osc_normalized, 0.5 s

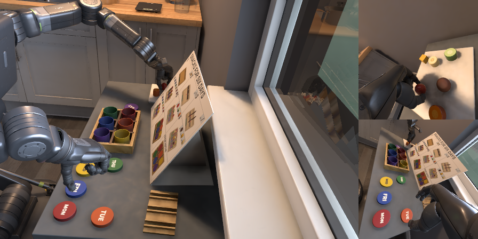R 442 -346 141, 0 0 -100, 64 77 0, 62, tips 15 8 124, 24 85 126, 6 85 126, -10 40 66, -21 39 59. L 631 339 29, 1 1 -100, -75 -66 -1, 15, tips 15 -25 124, 15 -67 125, 7 -44 69, -10 -40 62, -21 -39 56. Base. Camera 597 -821 641, 8 82 -56, 100 -5 8

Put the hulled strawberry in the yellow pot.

[0.000, 0.000, 0.000, 0.000, 0.000, 0.000, -0.29, 0.000, 0.000, 0.000, 0.000, 0.000, 0.000, 0.000, 0.000, 0.000, 0.000, 0.000, 0.000, 0.000, 0.000, 0.000, -0.019, -0.015, 0.119, 0.000, 0.000, 0.000, 0.99, 0.000, 0.000, 0.000, 0.000, 0.000, 0.000, 0.001, 0.000, -0.016, 0.001, -0.005, -0.014, -0.004, -0.007, -0.018, 0.000, 0.000, 0.000]
